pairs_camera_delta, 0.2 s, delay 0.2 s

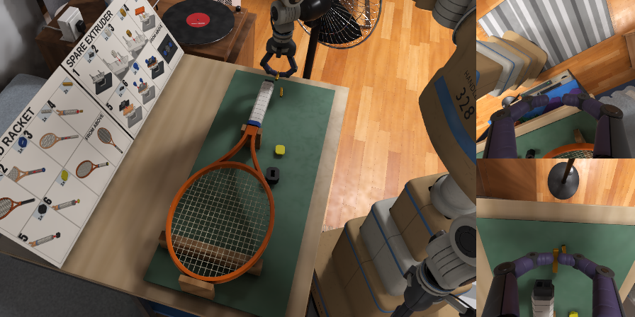R 131 -271 1319, -1 63 78, 96 22 -17, 4, tips 0 -11 130, 0 10 130. L 320 283 776, 0 58 81, -67 61 -43, 18, tips 0 18 130, 0 -17 130. Base. Camera 975, 0 -58 -82

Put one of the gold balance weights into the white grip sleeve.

R: position x=-25 y=-4 z=+2 rotation rx=+0.4 ry=-0.3 rz=+0.2 grip=-4 thumb thumb_x=+0 thumb_y=+2 thumb_z=-1 index index_x=+0 index_y=-4 index_z=-2 | L: position x=+1 y=+0 z=+0 rotation rx=+0.1 ry=+0.0 rz=+0.0 grip=+1 thumb thumb_x=+0 thumb_y=+0 thumb_z=+0 index index_x=+0 index_y=-1 index_z=+0 | base forward=+0 left=+0 turn_left=+0.0
